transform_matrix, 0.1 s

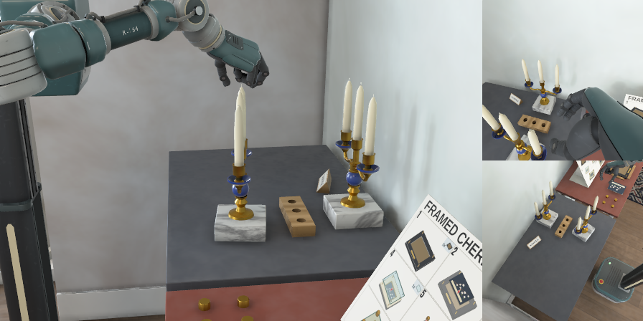R 451 -208 437, 3 57 -82, 100 -3 2, 37, tips 15 21 125, 23 73 125, 6 73 125, -10 40 64, -21 39 59. Base. Camera 341 -1331 671, 9 93 -34, 99 -10 -1
matrix: 0.010 0.999 0.035 0.451 0.824 -0.028 0.566 -0.208 0.567 0.023 -0.824 0.437; gripper: 0.037; thumb: 0.015 0.021 0.125; index: 0.023 0.073 0.125; middle: 0.006 0.073 0.125; ring: -0.010 0.040 0.064; little: -0.021 0.039 0.059
base: 0.000 0.000 0.000

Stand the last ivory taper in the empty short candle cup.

matrix: 0.010 0.999 0.034 0.451 0.824 -0.027 0.566 -0.210 0.567 0.022 -0.823 0.440; ring: -0.010 0.040 0.066
